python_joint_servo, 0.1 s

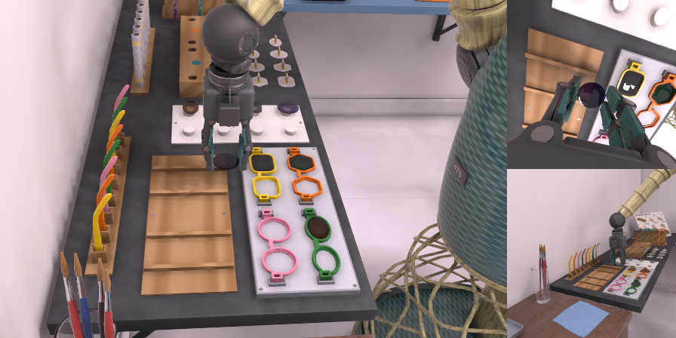R joints 154 2 26 112 -18 -46 126, 636 -20 58, 0 -1 -100, -100 1 0, 45. Torso joints 422. Camera 694 738 640, -11 -77 -63, -99 9 6
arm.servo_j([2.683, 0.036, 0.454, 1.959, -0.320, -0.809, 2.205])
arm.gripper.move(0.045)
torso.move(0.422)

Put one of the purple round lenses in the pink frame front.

arm.servo_j([2.698, -0.017, 0.518, 1.969, -0.277, -0.800, 2.257])
arm.gripper.move(0.042)
torso.move(0.421)
